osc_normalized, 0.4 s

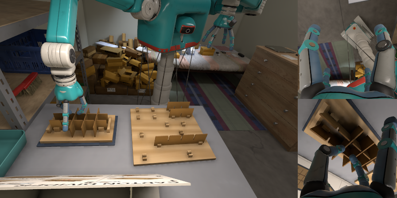R 207 -731 97, -1 1 -100, 61 79 0, 18, tips 0 -16 123, 87 0 116, 0 15 123, -89 0 115. L 348 -67 299, 0 0 -100, 0 -100 0, 126, tips 0 73 123, 73 0 123, 0 -73 123, -73 0 123. Base. Camera 683 -837 486, -57 58 -58, 66 74 9

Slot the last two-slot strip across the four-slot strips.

[0.201, 0.508, 0.202, -0.007, 0.000, -0.491, 0.69, 0.000, 0.000, 0.000, 0.033, 0.000, -0.029, 0.000, 0.000, 0.000, -0.020, 0.000, -0.010, 0.000, 0.000, 0.000, 0.000, 0.000, 0.000, -1.00, 0.000, 0.000, 0.000, 0.000, 0.000, 0.000, 0.000, 0.000, 0.000, 0.000, 0.000, 0.000, 0.000, 0.000, 0.000]
